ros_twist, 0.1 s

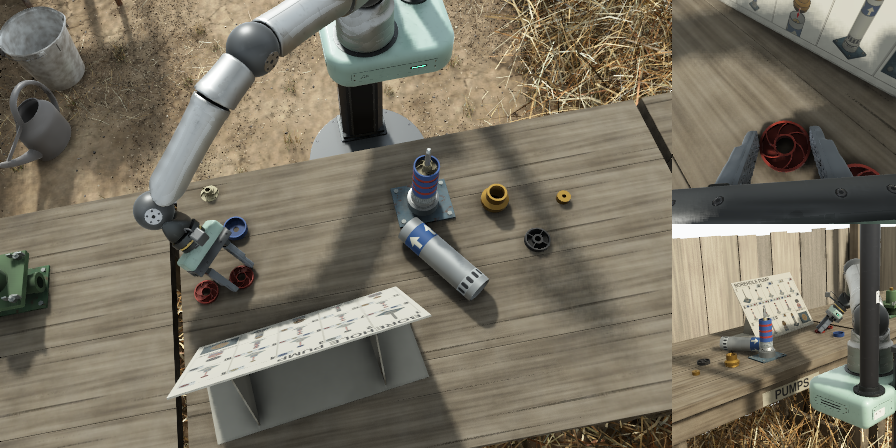R 615 -382 19, 44 56 -71, 79 -62 0, 50. Base. Camera 1102 -170 1124, -45 1 -89, 17 98 -8

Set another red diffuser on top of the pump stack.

twist: {linear: {x: -0.007, y: 0.005, z: 0.030}, angular: {x: 0.00, y: 0.00, z: 0.00}}
gripper: {position: 0.034}
cmd_vel: {linear: {x: 0.000, y: 0.000}, angular: {z: 0.00}}
